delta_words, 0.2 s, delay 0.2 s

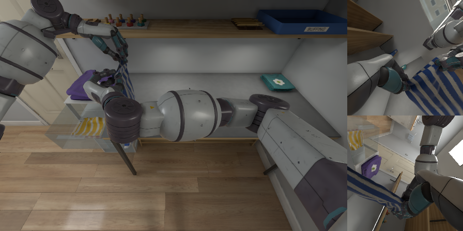R -219 279 431, 6 7 100, -100 -7 7, 0, tips 18 40 152, 29 55 152, 6 57 152. L -218 276 566, 40 92 4, -91 40 -11, 0, tips 23 -49 155, 31 -67 156, 4 -58 153. Base. Head 0 49. Camera 1492, 0 75 66, 100 0 0

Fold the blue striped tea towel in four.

R right 42 down 38 near 2 tipaway 0t507536485i499481490m501492495 L right 42 down 37 near 2 tipleft 2t504457479i496532486m503509494 B500500500 E500500
